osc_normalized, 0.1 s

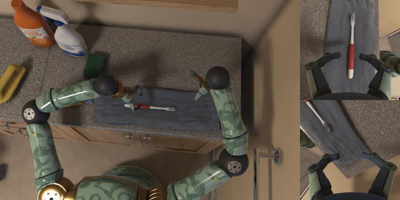R 451 -264 123, 9 15 -98, 87 -50 0, 33, tips 0 -22 84, 0 22 85. L 416 -72 70, 0 -62 -79, -100 0 0, 29, tips 0 20 84, 0 -20 85. Camera 127 -135 1062, 28 3 -96, 10 -100 -1

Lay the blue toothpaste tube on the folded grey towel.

[0.000, 0.000, 0.000, 0.000, 0.000, 0.000, 0.22, 0.000, 0.000, 0.000, 0.000, 0.000, 0.000, 0.000, 0.000, 0.000, 0.000, 0.000, 0.000, 0.10, 0.000, 0.025, 0.031, 0.000, -0.037, 0.031]
